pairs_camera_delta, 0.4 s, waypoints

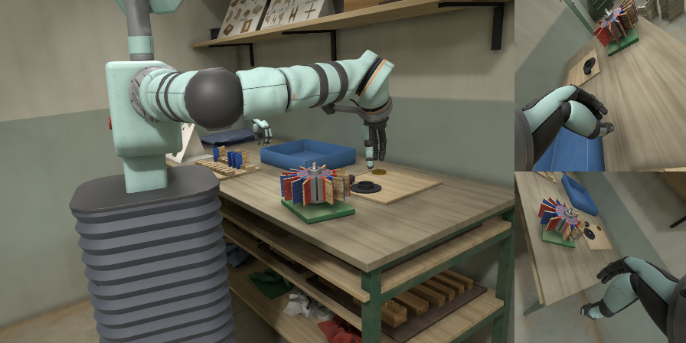R 245 -26 837, 8 96 27, 47 -28 84, 52, tips 13 7 105, 17 72 105, 4 72 105. L 19 -119 1636, 1 95 30, -82 -17 55, 16, tips 13 -25 105, 18 -54 105, 4 -54 105. Base. Camera 1286, -8 -96 -27

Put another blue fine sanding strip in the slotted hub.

R: position x=+0 y=+0 z=+0 rotation rx=-0.1 ry=+0.0 rz=+0.0 grip=+1 thumb thumb_x=+0 thumb_y=+0 thumb_z=+0 index index_x=+0 index_y=+0 index_z=+0 | L: position x=-78 y=+8 z=+126 rotation rx=-0.8 ry=+20.9 rz=+1.5 grip=+1 thumb thumb_x=+0 thumb_y=+0 thumb_z=+0 index index_x=+0 index_y=+0 index_z=+0 middle middle_x=+0 middle_y=+1 middle_z=+0 | base forward=+0 left=+0 turn_left=+0.0
